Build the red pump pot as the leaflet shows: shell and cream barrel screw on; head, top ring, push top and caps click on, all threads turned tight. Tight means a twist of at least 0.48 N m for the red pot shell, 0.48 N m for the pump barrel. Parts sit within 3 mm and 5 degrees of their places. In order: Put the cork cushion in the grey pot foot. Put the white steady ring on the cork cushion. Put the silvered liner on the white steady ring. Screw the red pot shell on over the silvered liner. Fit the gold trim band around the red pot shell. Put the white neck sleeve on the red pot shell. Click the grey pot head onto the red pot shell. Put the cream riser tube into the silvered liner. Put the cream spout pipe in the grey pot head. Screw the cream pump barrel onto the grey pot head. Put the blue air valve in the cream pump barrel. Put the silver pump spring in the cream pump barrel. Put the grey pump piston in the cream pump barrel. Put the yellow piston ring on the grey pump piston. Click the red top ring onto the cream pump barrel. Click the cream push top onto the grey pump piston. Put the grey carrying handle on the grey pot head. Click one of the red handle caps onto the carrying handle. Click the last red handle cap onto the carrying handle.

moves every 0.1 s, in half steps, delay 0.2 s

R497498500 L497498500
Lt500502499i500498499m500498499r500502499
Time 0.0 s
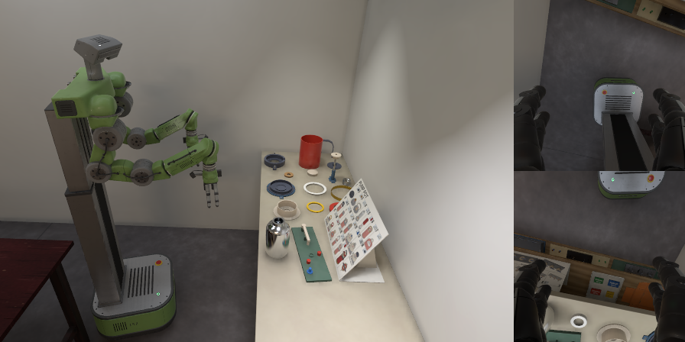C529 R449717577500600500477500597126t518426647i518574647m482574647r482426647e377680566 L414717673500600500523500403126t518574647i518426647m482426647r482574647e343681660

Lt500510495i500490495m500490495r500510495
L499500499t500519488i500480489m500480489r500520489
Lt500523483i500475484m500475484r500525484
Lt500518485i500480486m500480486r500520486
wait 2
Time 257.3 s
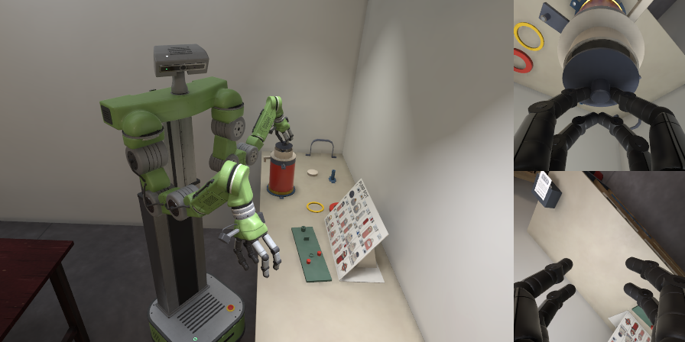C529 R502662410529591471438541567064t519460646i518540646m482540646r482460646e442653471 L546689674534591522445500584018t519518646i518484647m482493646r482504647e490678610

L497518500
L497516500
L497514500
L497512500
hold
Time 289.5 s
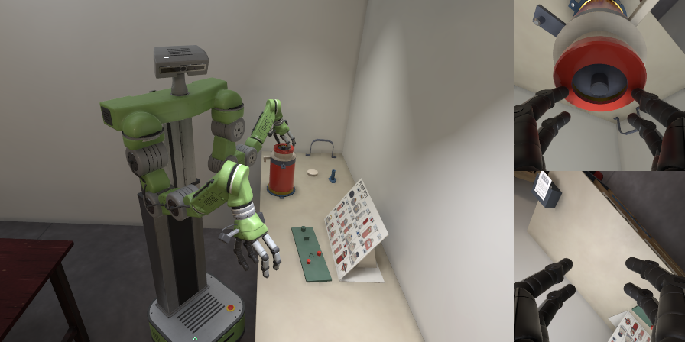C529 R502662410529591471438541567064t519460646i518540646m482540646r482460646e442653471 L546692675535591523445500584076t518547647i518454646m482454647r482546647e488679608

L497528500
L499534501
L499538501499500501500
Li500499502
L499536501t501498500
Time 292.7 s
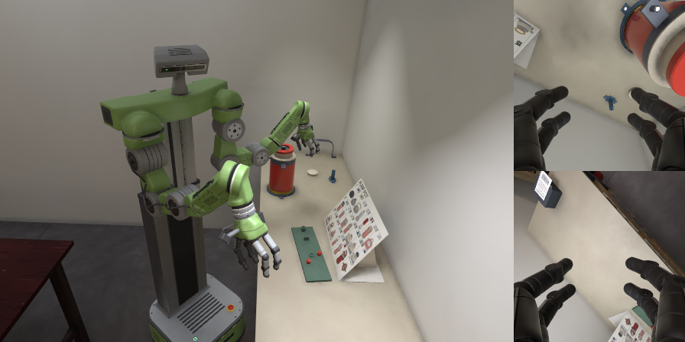C529 R502661410529591471438541567064t519460646i518540646m482540646r482460646e442653471 L576688640525595518445499584076t519546647i518454647m482454647r482546647e505673599

L540502397496500504500
L533500393496500504500
L527498393493500504500
L523498395493502504500
L521498393494502506500
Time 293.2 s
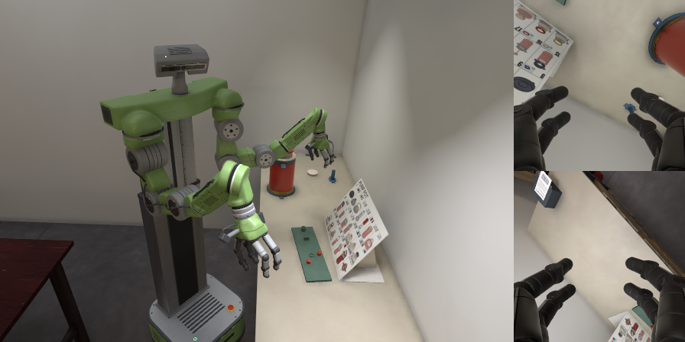C529 R502662410529591471438541567064t519460646i518540646m482540646r482460646e442653471 L587690613520597515445499583076t519546647i518454647m482454647r482546647e511670590

L521498391494500506500
L521496391494500506500
L520500392494500506500
L516504393496500504500
L510508391496500504500
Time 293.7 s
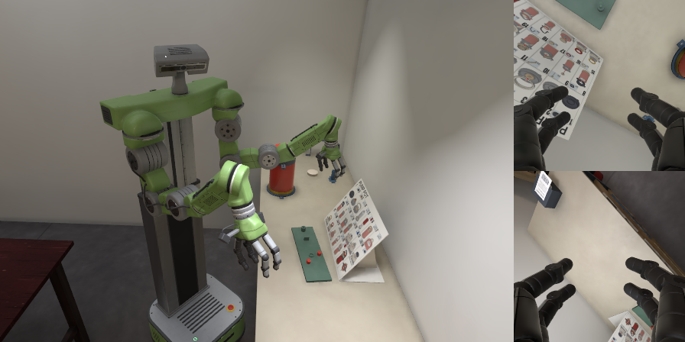C529 R502662410529591471438541567064t519460646i518540646m482540646r482460646e442653471 L593690585514598511445499583076t519546647i518454647m482454647r482546647e518665580

L503514392494500506500
L494522393493502504500
L487528394493502504500
L479534397494500506500
L473536400496500504500
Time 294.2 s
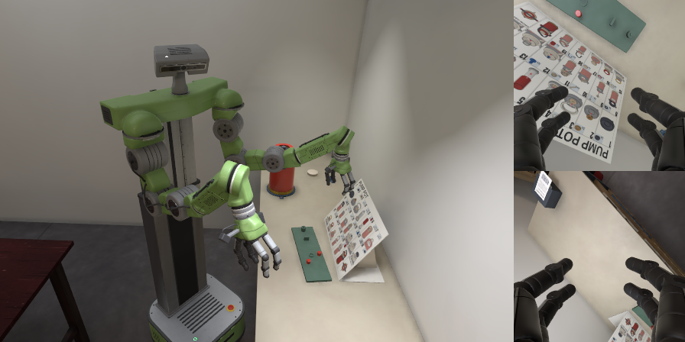C529 R502662410529591471438541567064t519460646i518540646m482540646r482460646e442653471 L595694556509599507445499584076t519546647i518454646m482454647r482546647e522665568

L468542403494500503500
L466542405494500503500
L468542406494500506500
L468542403494500506500
L469542407494500506500
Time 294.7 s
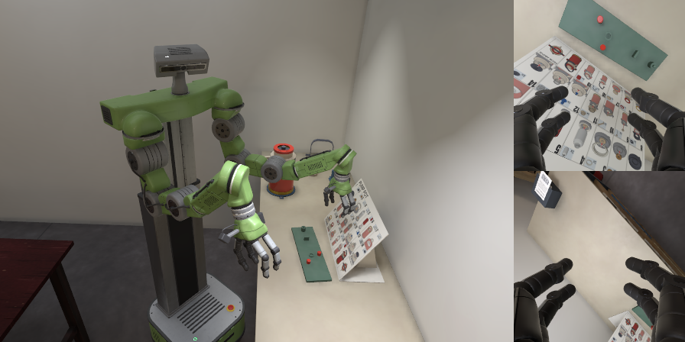C529 R502662410529591471438541567064t519460646i518540646m482540646r482460646e442653471 L588705530504600504445499583076t519546647i518454646m482454647r482546647e521673558

L471540414496500504500
L477530434
L482520455496500502500
L490508479
hold
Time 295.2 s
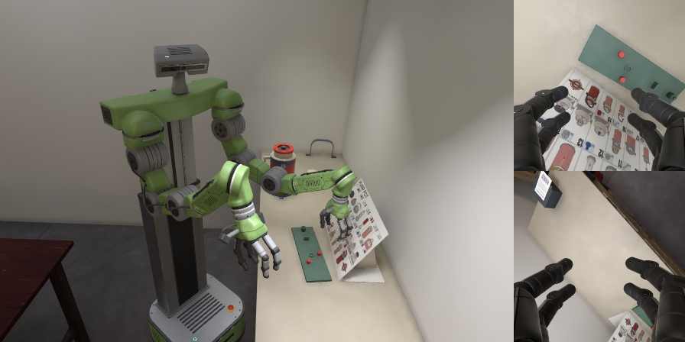C529 R502662410529591471438541567064t519460646i518540646m482540646r482460646e442653471 L581715508500600502445499583076t519546647i518454646m482454647r482546647e521679548

L497498503
hold
hold
B496505502
B490513505
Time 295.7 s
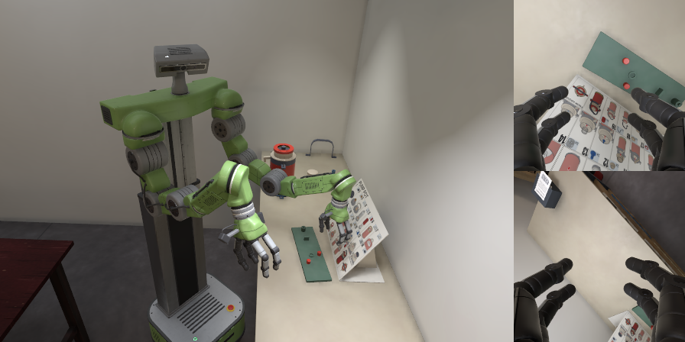C529 R502662410529591471438541567064t519460646i518540646m482540646r482460646e442653471 L580716507499600500445500583076t519546647i518454646m482454647r482546647e521680548

B483523509
B477532512
B470540515
B465546518
B461550520
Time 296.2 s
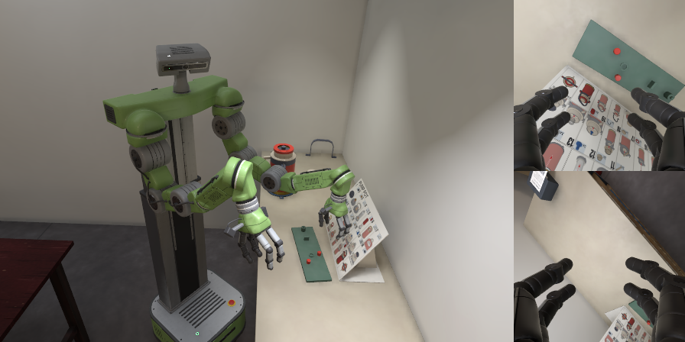C529 R507662424530591473436540565064t519460646i518540646m482540646r482460646e446653488 L583716523500600500442499582076t519546647i518454646m482454647r482546647e522680568

B459553521
B458555521
B459554521
B461552521
B465547519
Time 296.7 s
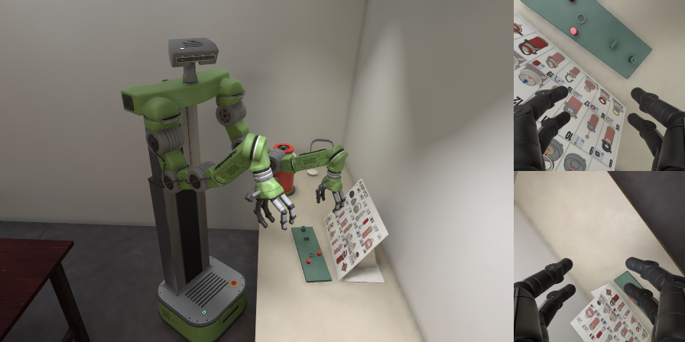C529 R520662466531591474431541560064t519460646i518540646m482540646r482460646e454653524 L587716570499600500437500577076t519546647i518454646m482454647r482546647e524680609

B469541516
B474534513
B480526510
B488516507
B495507503
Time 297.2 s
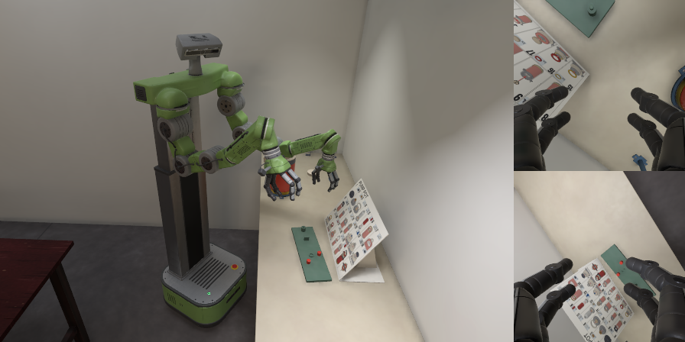C529 R528661500533591476428541556064t519460646i518540646m482540646r482460646e458653551 L589716608499600499432500573076t519546647i518454646m482454647r482546647e523679640

B497506502
B494514504
B490525508
B485536512
B481545516
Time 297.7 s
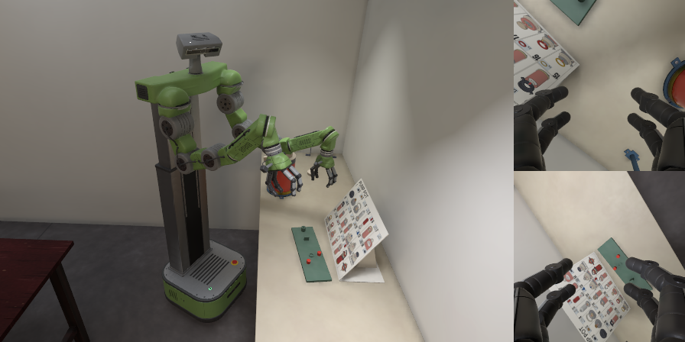C529 R530663505533592478427540555064t519460646i518540646m482540646r482460646e461653559 L590716615500600501431499572076t519546647i518454646m482454647r482546647e524680649

B478552518
B476557519
B474561520
B473562521
B474562521
